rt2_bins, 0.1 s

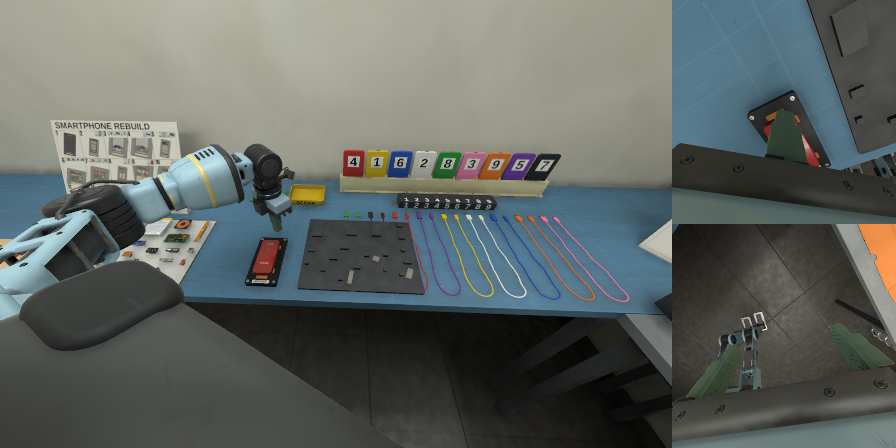R 334 -385 1141, 0 0 -100, 0 -100 0, 110. L 525 437 888, 0 0 -100, -25 -97 0, 0. Base. Head 29 43. Camera 153 39 1380, 64 35 -68, 48 -88 0

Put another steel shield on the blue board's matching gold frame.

0 128 128 128 128 128 128 0 128 128 128 128 128 128 254 125 118 123 128 128
